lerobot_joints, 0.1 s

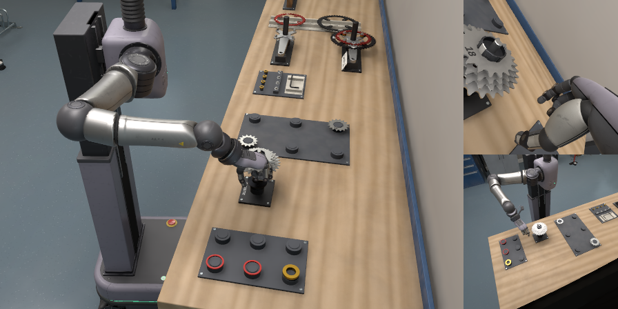R joints 73 114 103 115 -79 -40 -8, 398 -415 127, 14 3 -99, 98 13 14, 33, tips 13 8 104, 13 70 105, 5 36 62, -8 34 55. Torso joints 776. Base. Camera 342 -1313 916, -1 79 -62, 100 1 0
{"j1.pos": 73.3, "j2.pos": 113.7, "j3.pos": 102.5, "j4.pos": 115.5, "j5.pos": -79.0, "j6.pos": -40.0, "j7.pos": -8.1, "grip.pos": 41, "thumb_x.pos": 12.8, "thumb_y.pos": 7.9, "thumb_z.pos": 104.3, "index_x.pos": 12.8, "index_y.pos": 70.3, "index_z.pos": 105.3, "middle_x.pos": 5.0, "middle_y.pos": 36.4, "middle_z.pos": 62.3, "ring_x.pos": -8.3, "ring_y.pos": 33.7, "ring_z.pos": 55.4, "t1.pos": 776.3, "forward.pos": 0.0, "left.pos": 0.0, "turn_left.pos": 0.0}

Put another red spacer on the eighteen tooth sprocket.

{"j1.pos": 70.2, "j2.pos": 111.9, "j3.pos": 99.1, "j4.pos": 104.1, "j5.pos": -84.6, "j6.pos": -37.2, "j7.pos": -0.8, "grip.pos": 41, "thumb_x.pos": 13.0, "thumb_y.pos": 7.7, "thumb_z.pos": 104.4, "index_x.pos": 13.0, "index_y.pos": 70.1, "index_z.pos": 105.1, "middle_x.pos": 5.0, "middle_y.pos": 36.5, "middle_z.pos": 62.0, "ring_x.pos": -8.4, "ring_y.pos": 33.8, "ring_z.pos": 55.1, "t1.pos": 776.3, "forward.pos": -0.2, "left.pos": -0.1, "turn_left.pos": 0.0}
